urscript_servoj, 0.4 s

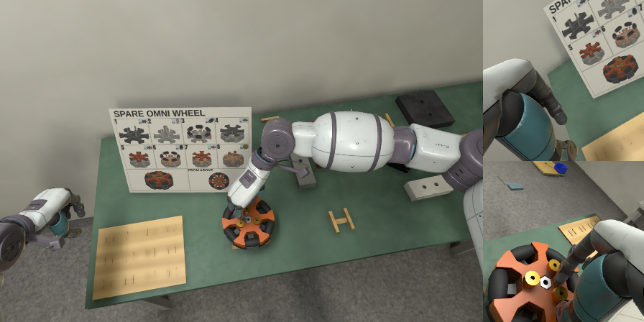R joints 125 33 -92 95 121 -62 -54, 695 45 887, -1 4 -100, -31 95 4, 11, tips 14 36 153, 32 79 155, 9 56 87. L joints 150 73 -110 97 91 -56 12, 781 469 990, 0 0 -100, -97 24 0, 14, tips 21 -34 153, 23 -82 155, 8 -54 93. Torso joints 316. Base. Camera 397 148 1687, 48 -16 -86, -36 -93 -3
servoj([2.1760, 0.5703, -1.6115, 1.6552, 2.1037, -1.0789, -0.9464]) # right
rq_move(232) # right
set_thumb([0.014, 0.036, 0.153]) # right
set_index([0.032, 0.079, 0.155]) # right
set_middle([0.009, 0.056, 0.087]) # right
servoj([2.6104, 1.2739, -1.9232, 1.6987, 1.5853, -0.9827, 0.2013]) # left
rq_move(226) # left
set_thumb([0.021, -0.034, 0.153]) # left
set_index([0.023, -0.082, 0.155]) # left
set_middle([0.008, -0.054, 0.093]) # left
set_torso([0.316])
set_base([0.000, 0.000, 0.0000])

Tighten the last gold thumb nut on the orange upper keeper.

rq_move(255) # right
set_thumb([0.010, 0.050, 0.153]) # right
set_index([0.036, 0.065, 0.154]) # right
rq_move(225) # left
set_index([0.023, -0.082, 0.154]) # left
set_base([0.000, 0.000, 0.0001])
